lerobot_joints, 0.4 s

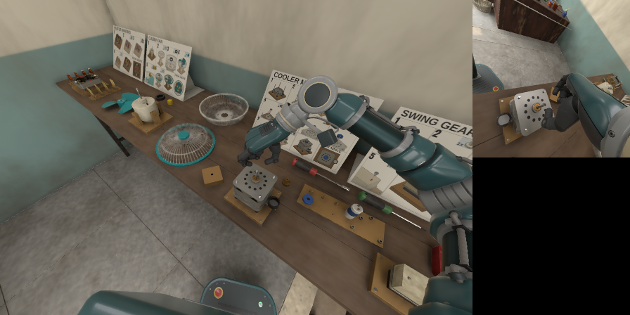R joints 79 38 -68 108 111 -79 -41, 419 11 195, 0 1 -100, -35 94 1, 20, tips 17 23 106, 17 71 108, 6 44 75, -10 40 66, -21 40 59. Torso joints 643. Base. Camera 129 13 560, 63 13 -76, 20 -98 0
{"j1.pos": 78.7, "j2.pos": 37.6, "j3.pos": -67.5, "j4.pos": 108.5, "j5.pos": 110.6, "j6.pos": -78.9, "j7.pos": -40.5, "grip.pos": 21, "thumb_x.pos": 16.9, "thumb_y.pos": 22.7, "thumb_z.pos": 106.3, "index_x.pos": 16.7, "index_y.pos": 71.3, "index_z.pos": 107.6, "middle_x.pos": 6.1, "middle_y.pos": 43.9, "middle_z.pos": 74.7, "ring_x.pos": -9.7, "ring_y.pos": 40.2, "ring_z.pos": 65.7, "little_x.pos": -21.2, "little_y.pos": 39.5, "little_z.pos": 59.3, "t1.pos": 642.6, "forward.pos": 0.0, "left.pos": 0.0, "turn_left.pos": 0.0}

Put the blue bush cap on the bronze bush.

{"j1.pos": 78.7, "j2.pos": 37.6, "j3.pos": -67.5, "j4.pos": 108.5, "j5.pos": 110.6, "j6.pos": -78.9, "j7.pos": -40.6, "grip.pos": 88, "thumb_x.pos": 16.2, "thumb_y.pos": -10.6, "thumb_z.pos": 123.7, "index_x.pos": 19.5, "index_y.pos": 102.7, "index_z.pos": 125.5, "middle_x.pos": 5.8, "middle_y.pos": 95.0, "middle_z.pos": 126.1, "ring_x.pos": -9.7, "ring_y.pos": 40.3, "ring_z.pos": 65.6, "little_x.pos": -21.0, "little_y.pos": 39.5, "little_z.pos": 59.3, "t1.pos": 642.6, "forward.pos": 0.0, "left.pos": 0.2, "turn_left.pos": 0.0}
